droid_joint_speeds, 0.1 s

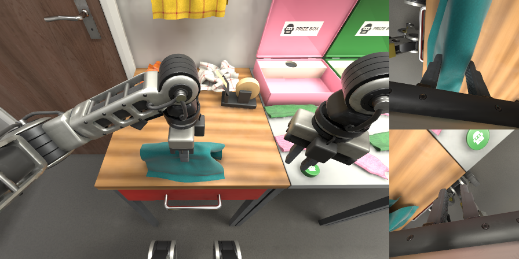R joints 60 66 -63 138 -99 98 99, 296 -229 902, 0 0 -100, -50 -86 0, 22. L joints 55 16 -65 113 -118 114 172, 343 24 874, 0 0 -100, 100 -1 0, 39. Torso joints 382. Base. Head 0 52. Camera 115 0 1248, 62 0 -79, 0 -100 0

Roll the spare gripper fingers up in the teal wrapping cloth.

[0.01, -0.01, 0.01, -0.01, 0.02, 0.01, 0.00, 0.80, 0.07, 0.00, 0.02, 0.01, 0.09, 0.02, -0.01, 0.71, -0.005, 0.000, 0.000, 0.00, 0.00, 0.00]
